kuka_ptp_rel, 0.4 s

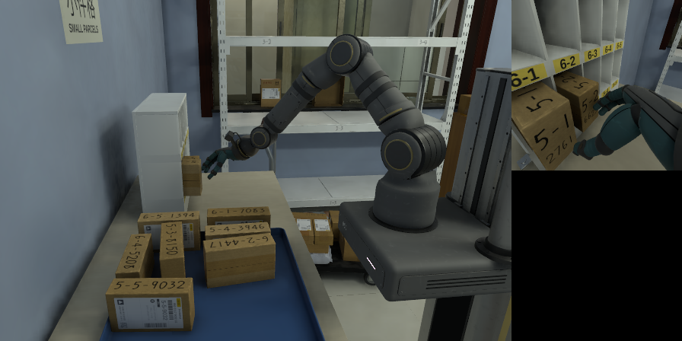R joints 61 38 18 105 -18 -16 59, 505 -351 135, 67 18 -72, 26 -97 0, 56, tips 13 5 105, 18 73 106, 3 74 105. Torso joints 574. Base. Camera 482 713 527, -11 -93 -34, -99 11 1

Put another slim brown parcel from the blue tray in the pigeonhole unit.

PTP_REL {A1 12.22, A2 -1.77, A3 7.21, A4 8.61, A5 -19.01, A6 -8.33, A7 5.37}
GRIP(55.6)
SET_index({index_x 0.8, index_y -1.3, index_z -0.2})
